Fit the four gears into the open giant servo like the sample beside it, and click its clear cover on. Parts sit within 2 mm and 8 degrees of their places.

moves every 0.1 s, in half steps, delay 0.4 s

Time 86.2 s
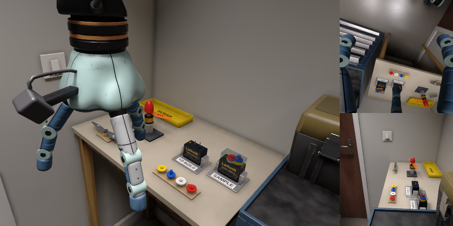C526 R482550316499600500441500581142t500418647i571541647m429541647e399471295

hold
B503500501
B512499504
B523498509
B535496514
B545496518
B554495521
B559495523
B564494524
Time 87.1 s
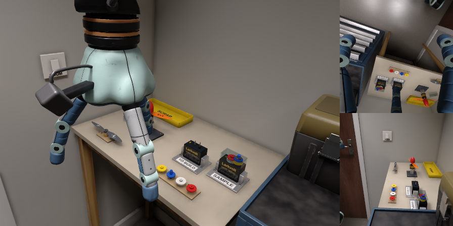C526 R487550321500600500439500580142t500418647i571541647m429541647e403471298

B565495525
B564495525
B563495525
B559495523
B552495521
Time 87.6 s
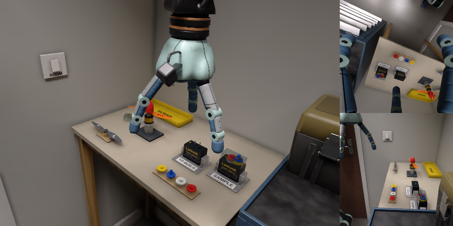C526 R510550347499600500433500574142t500418647i571541647m429541647e427471316

B543496517
B535497513
B523498509
B511499505
hold
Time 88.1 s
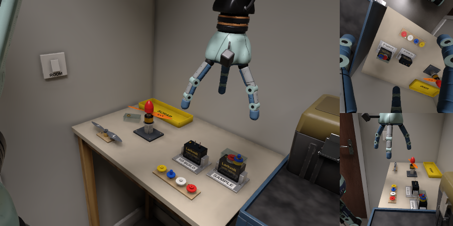C526 R532550377499600499427500568142t500418647i571541647m429541647e452471338

hold
hold
hold
hold
hold
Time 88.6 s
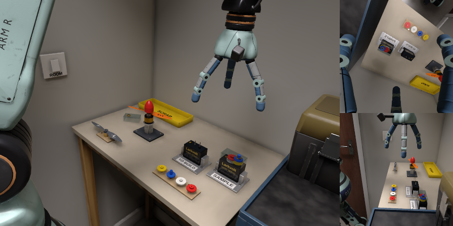C526 R536550384499600500425500566142t500418647i571541647m429541647e460471346

hold
R497508500500506500500t500507500i494497500m506497500
R493518502500510500500t500512500i490494500m510494500
R489532504500512500500t500511500i490494500m510494500
R483544504500512500500t500509499i491495499m509495499
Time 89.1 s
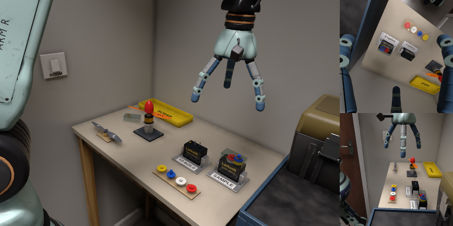C526 R536550384499600500425500566142t500418647i571541647m429541647e460471346

R479554506500512500500t500506500i491495500m509495500
R476558506500514500500t500505500i490495500m510495500
R476560506500514500500t500505500i490494500m510494500
R478560504500512500500t500507500i490494500m510494500
R479560506500512500500t500508500i490494500m510494500
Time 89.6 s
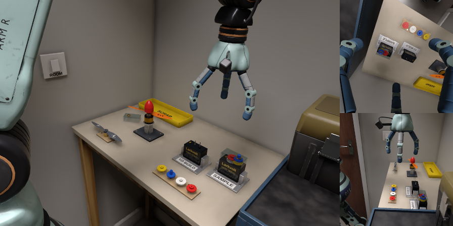C526 R533558385499600500432500573119t500432647i558534647m442534647e459471346

R478560507501514498500t500508500i490494500m510494500
R478560504501514498500t500508500i490494500m510494500
R478560504500512500500t500508500i490494500m510494500
R479560506500512500500t500509500i489494500m511494500
R479562506500512500500t500510500i489494500m511494500
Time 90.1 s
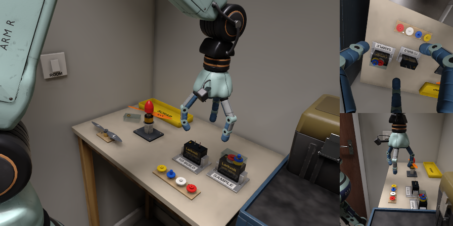C526 R527574386499600499442500581091t500442647i544525647m456525647e460471348

R479560506502512501500t500512500i489494500m511494500
R478560504502512501500t500512500i495497500m505497500
R479562506500514500500t500512500i495497500m505497500
R480562504501514498500t500512500i497498500m503498500
R482562506501512498500t500503499i494496498m506496498
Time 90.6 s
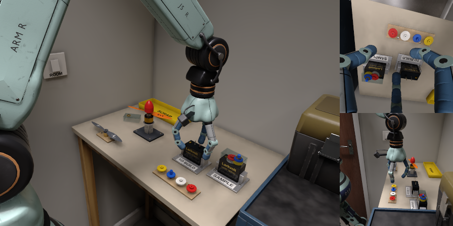C526 R521591388500600499452500588059t500455647i529517647m471517647e463473351

R480560504500512500500t500513495i481489491m519489491
R486550504500512500500t500504499i495497498m505497498
R490540502500512500500t500514495i486492493m514492493
R496526502500508500500t500498503i510506505m490506505
R498514499
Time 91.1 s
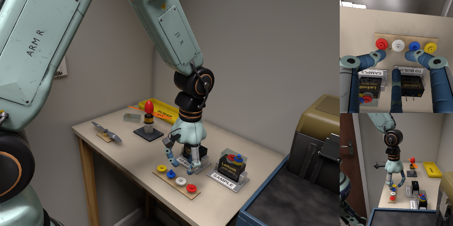C526 R516608389500600500463500593036t500470646i521512646m479512646e469477357

R500506500
Rt500498501
Ri502501500m498501500
hold
hold
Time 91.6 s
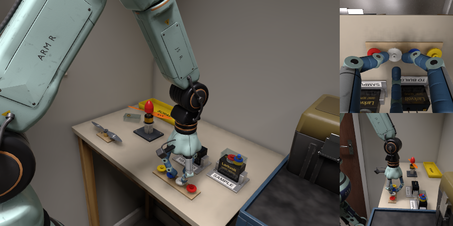C526 R514616390500600500469500595029t500476646i519511646m481511646e473481361

R500504494
R501510490
R502514491
R503516497
R500514500
R500512500
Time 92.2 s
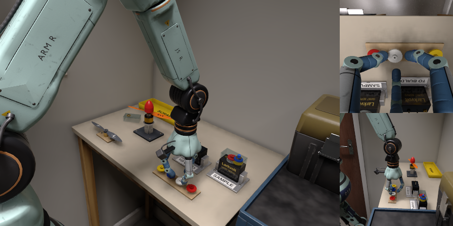C526 R514617389500600500469500595035t500475647i522513647m478513646e473481361

R500508500
hold
hold
Rt500505500i496498500m504498500
hold
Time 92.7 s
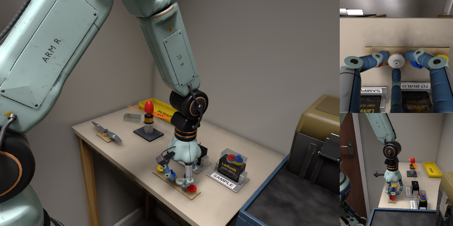C526 R514620388500600500469500595035t500475647i522513647m478513646e476483362

Rt500505500i496498500m504498500
Rt500505500i496497500m504497500
Rt500503499i497498499m503498499
Rt500504498i494496497m506497497
Ri494497497
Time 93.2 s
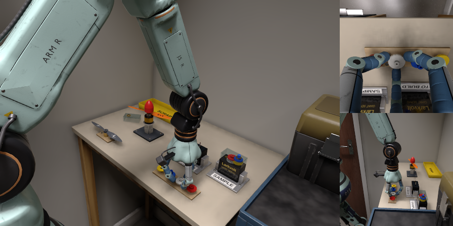C526 R514621388500600500469500595028t500479647i519511647m480511647e476484362

hold
hold
R500492500t500505498i494497497m506497497
R500480503t500506498i492496497m508496497
R504466514t500506497i492496496
R509456529
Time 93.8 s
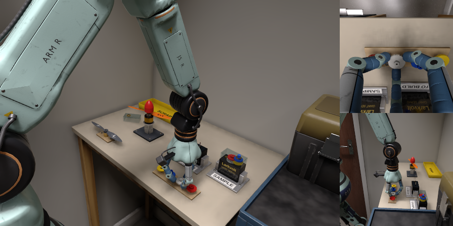C526 R514621388500600500469500595026t500480647i518511647m481511646e476484362

R518448547
R523446562
R525450572
R527456576
R531462580
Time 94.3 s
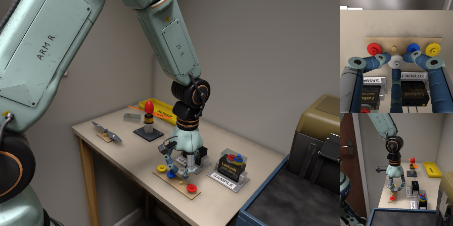C526 R516613393500600500469500595026t500480646i518511646m481511646e473481361

R530474579
R523494568
R518512550
R509518526
R503514508
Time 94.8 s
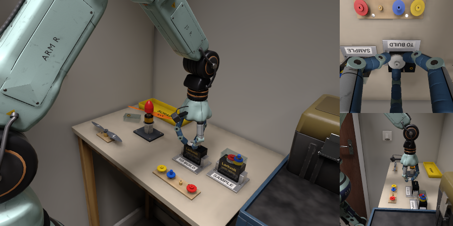C526 R523600412500600499469501595026t500480646i518511646m481511646e472483365

R500506500
hold
R500502500500502500500
hold
hold
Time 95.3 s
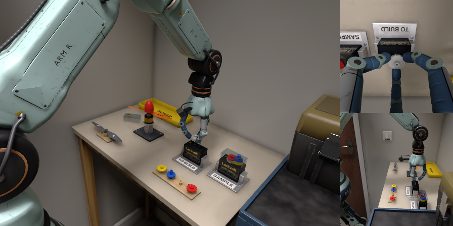C526 R526603421500600499469501595026t500480646i518511646m481511646e476489372

Rt500505498i493495497m509496496
hold
hold
R501502498
R501506498
R501510498
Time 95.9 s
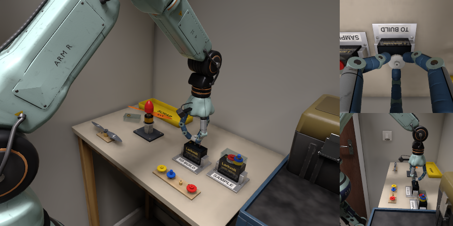C526 R526603421500600499470500595026t500480646i518511646m481511646e476489372

R500508500
R500506500
R500506500
R500506500
R500506500
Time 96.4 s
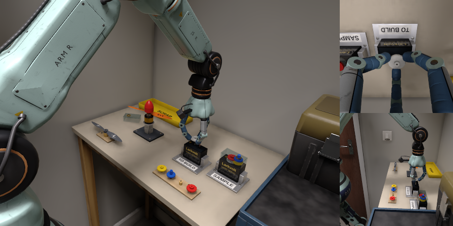C526 R526604421500600499470500595025t500480646i518511646m482511646e476489372

R498506499
R498508499
R500510500
R500510500
R500506500
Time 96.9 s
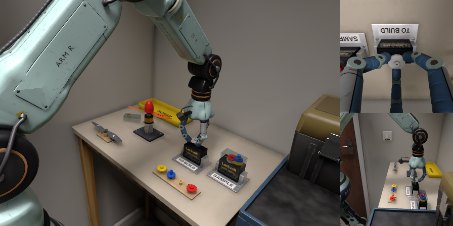C526 R526606421500600499470500595025t500480646i518511646m482511646e477490373

hold
hold
hold
Rt500502499i496498498m504498498
Rt500501500i499500500m501500500
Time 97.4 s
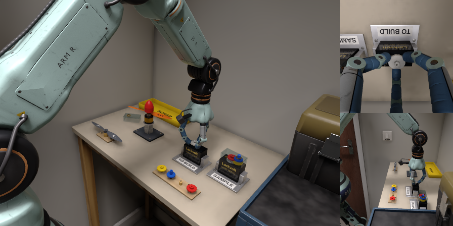C526 R526608421500600499470500595025t500480646i518511646m482511646e478491373

Rt500498500i502501500m498501500
Rt500497500i503501500m498501500
Ri502501500
hold
R500492500t500499500
R500478500
R487468491500502500500t500499500
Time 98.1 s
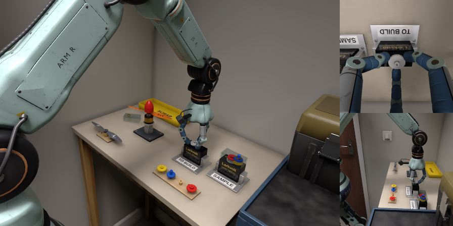C526 R526608421500600499470500595030t500478646i520512646m480512646e478491373

R463466473500508500500m499500500
R439476455500512500500t500499500
R422496443500514500500
R416518441500514500500
R421536445499514502500
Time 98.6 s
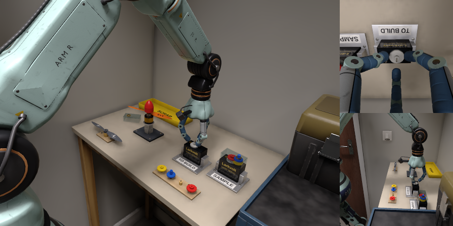C526 R525604420500600500471500596032t500476646i521512646m479512646e476488371

R437548453499514502500
R458554469499514502500i501501500
R476546482500512500500
R490532494
R498516499
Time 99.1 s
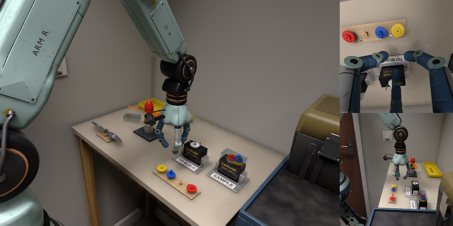C526 R506605407500600500483500599033t500475646i521512646m478512646e465478363

hold
hold
hold
R500510500
R500520500
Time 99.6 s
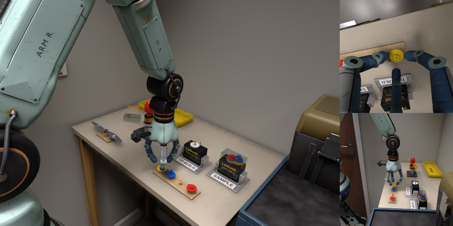C526 R500615402500600500491500600034t500475646i522513646m478512646e466480365

R500524500
R500520500
R500514500
R500508500
hold
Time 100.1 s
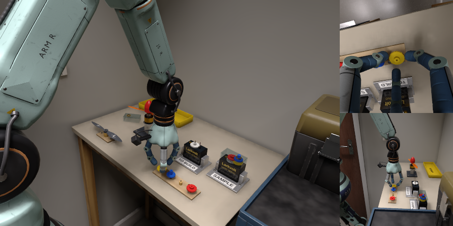C526 R500618402500600500491500600034t500475646i522513646m478512646e467481367

hold
Rt500504500i496497500m504498500
hold
hold
Rt500504500i496498500m504498500
Rt500504500i498499500m504498500
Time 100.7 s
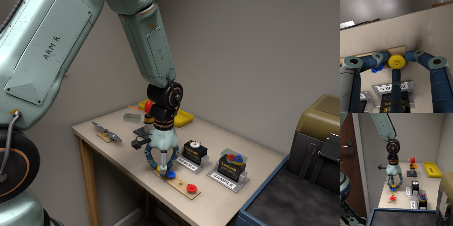C526 R500621402500600500491500600034t500475646i522513646m478512646e469483368

Rt500501500i497499499m502499499
Rt500503498i494496497m505497497
hold
hold
Ri495498498
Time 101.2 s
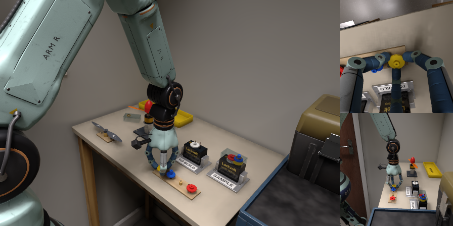C526 R500621402500600500491500600026t500480647i518511647m482510647e469483368

hold
hold
R500490500t500505498i493496496m506496497
R500480500500498500500i492496496m507496497
R509470505500486500500
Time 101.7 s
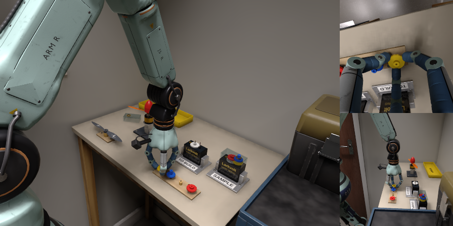C526 R500621402500600500491500600025t500480646i518510646m483510646e469483368

R521462510499474502500i493496497
R534456519499468502500
R544454525500468500500
R553456527500468500500
R555460529500468500500
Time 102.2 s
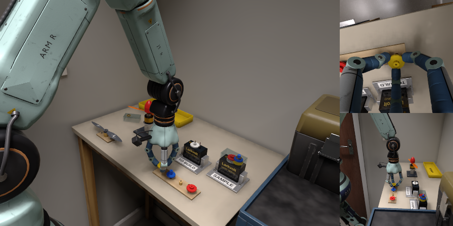C526 R500617402500600500486500599024t500480646i517510646m483509646e467481366

R556464530500468500500
R559466530500468500500
R562472532500466500500
R559484533501468498500
R550502528501468498500
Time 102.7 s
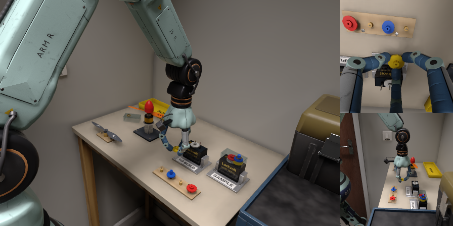C526 R512605409500600500458500591024t500480646i517510646m483509646e468481365

R537516519500470500500
R519518509500482500500
R506512502501494498500
R500506500
hold
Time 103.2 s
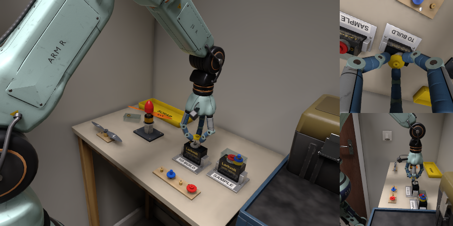C526 R528600417499600500432500574024t500480646i517510646m483509646e475486368

hold
hold
hold
R499502502
R499506502
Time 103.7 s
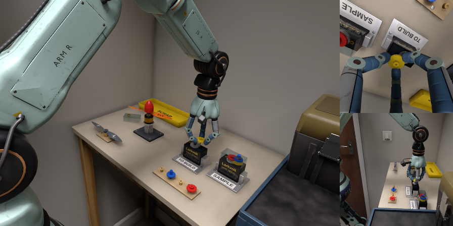C526 R530603418500600500426500568024t500480646i517510646m483509646e477489370

R499510502
R499508502
R500506500
R500506500t500506498i494495498
R500506500
R500506500
R500506500
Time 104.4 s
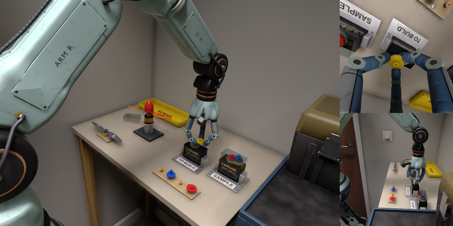C526 R530604418500600500427500568024t500480646i517510646m483509646e478489371

R500506500
R500508500
R500508500i492496496
R500508500
R500508500
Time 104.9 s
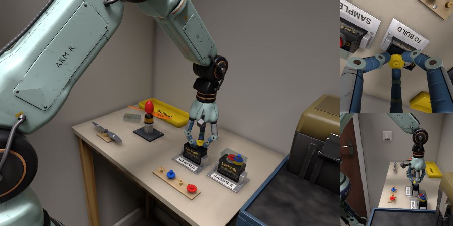C526 R530606418500600500427500568024t500480646i518509647m483510646e478490371

R500506500
R500504500
hold
hold
hold
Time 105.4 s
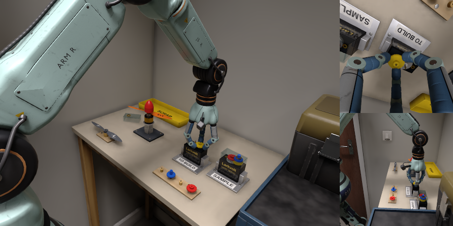C526 R530608418500600500427500568024t500480646i518509646m483510646e479491372

Rt500503499i496498499m503498499
Rt500501500i499500500m501500500
Rt500498500i502501500m498501500
Rt500496500i503501500m497502500
hold
Rt500498500i502501500
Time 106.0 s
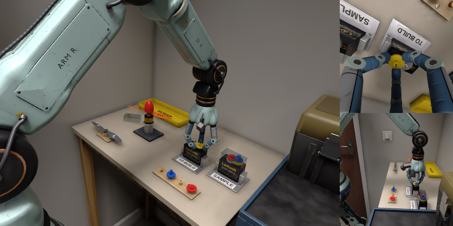C526 R530608418500600500427500568024t500480646i518510647m483510646e479491372

Ri501501500m499501500
Ri501501500m499501500
R500492500t500499500i501501500
R500476500
R498464487500506500500i500501500
R492462467500516500500
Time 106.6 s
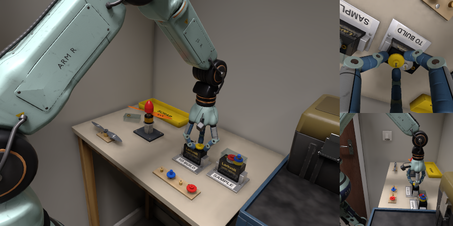C526 R530608418500600500427500568032t500476646i521511647m479512646e479491372

R486472443500524500500
R483490425500528500500
R481506415499528502500
R479520411499528502500
R481530415497528500500
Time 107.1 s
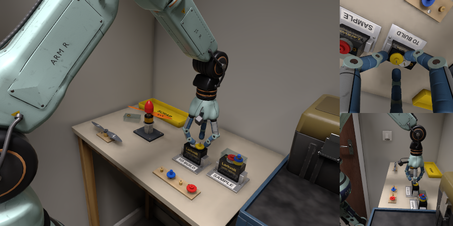C526 R529601413500600500432500573034t500475646i521512647m479512646e476487368

R483540419498528499500
R485546434500528500500
R490546454500528500500
R494538474499522502500
R498524490
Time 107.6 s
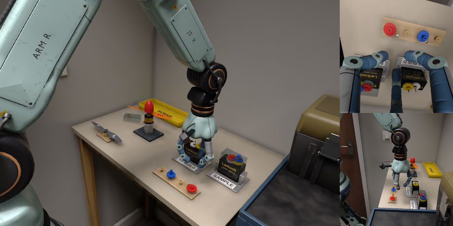C526 R524605391500600500454500589034t500475646i521512647m479512646e472480358

R500512497
R498506499498500499500
hold
R500500500
hold
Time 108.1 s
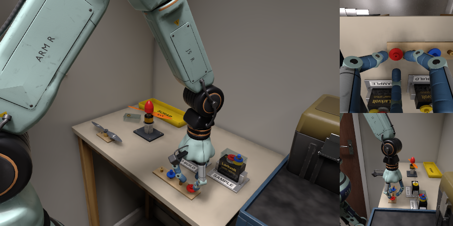C526 R522615382499600500470500595034t500475646i521512647m479512646e476481357

R502506501
R500516500
R500522500
R500520500
R500516500
R500512500
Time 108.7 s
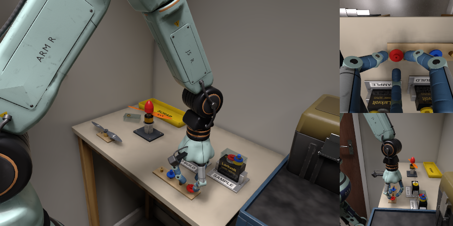C526 R522616382500600499470501595034t500475646i521512647m479512646e477482358

R500506500
hold
Rt500504500i495497500m504498500
hold
Rt500504500m504498500
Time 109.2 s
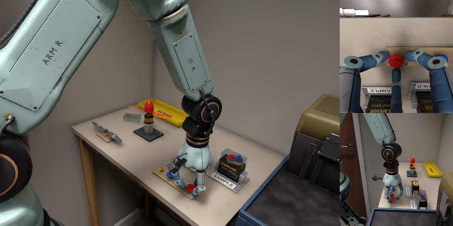C526 R522621382500600499470501595034t500475646i521512647m479512646e479484359

Rt500504500i495497500m504498500
Rt500499500i499500499m501499500
Rt500503499i495497497m504497498
Rt500504498i493496496m505497497
Rt500505498i493496497
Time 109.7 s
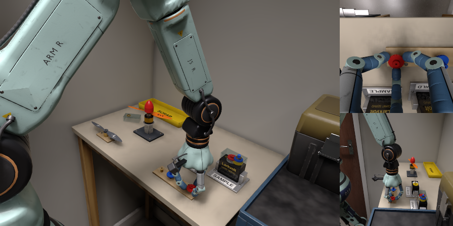C526 R522621382500600499470501595026t500478647i518510647m482511647e480484359

hold
hold
R500490500t500506498i492495497m507496497
R500480503500502500500i492494496
R503466518500512500500m508496497
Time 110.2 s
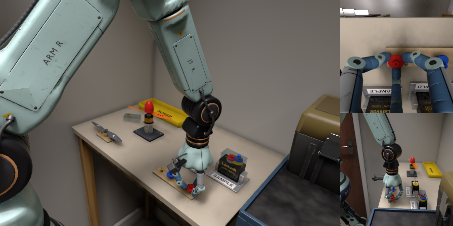C526 R522621382500600499470501595024t500479646i517510646m483510646e480484359

R505456536500522500500
R507448559502526501500t500504498i495496498m505498498
R507448575502528501500
R509452584500528500500
R511456589500528500500t500505498i493496497m506497498
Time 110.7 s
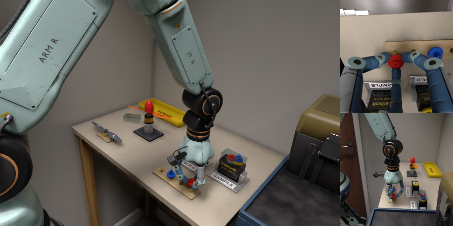C526 R522615384500600499476501597024t500479646i516509646m483510646e477483359

R511464591502528501500t500506498i492495496m507496497
R511474591502528501500i491495496
R508494579500528500500
R507514559500524500500t500506498m508496497
R504518532503516500500t500505498i494495497m507497497
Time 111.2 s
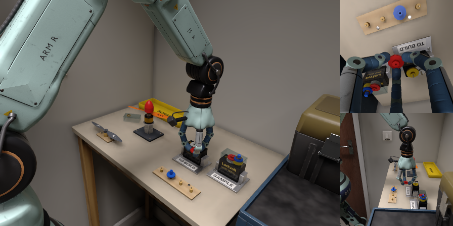C526 R525602406500600499502501600024t500479646i517510647m483510646e473482363

R501514511t500504499i495496498m505498498
R500508500
hold
Rt500505498
hold
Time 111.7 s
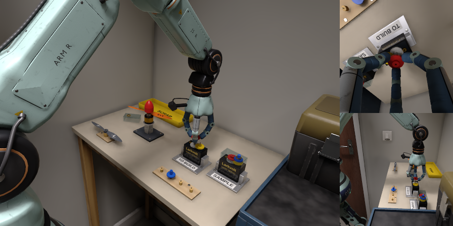C526 R526603422500600500522500598024t500480646i516510647m483510646e476488371

hold
R500502500
R502506501
R502510501
R502508501
